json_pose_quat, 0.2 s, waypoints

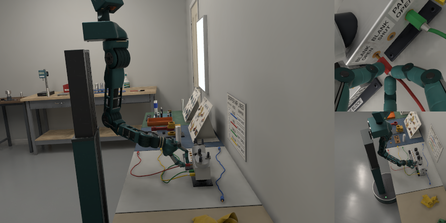R 380 -119 71, 58 -5 -81, -81 -8 -58, 10, tips 0 -18 152, 9 5 149, -9 5 149. Base. Camera 158 -1512 646, 10 97 -20, 99 -12 -6
{"arm": {"position": [0.380, -0.119, 0.071], "rotation": [0.191, -0.693, 0.652, -0.242], "gripper": 0.010, "thumb": [0.000, -0.018, 0.152], "index": [0.009, 0.005, 0.149], "middle": [-0.009, 0.005, 0.149]}, "base": [0.000, 0.000, 0.000]}

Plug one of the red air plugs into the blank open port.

{"arm": {"position": [0.385, -0.120, 0.071], "gripper": 0.000, "thumb": [0.000, -0.018, 0.153], "index": [-0.003, -0.002, 0.141], "middle": [0.003, -0.002, 0.141]}}
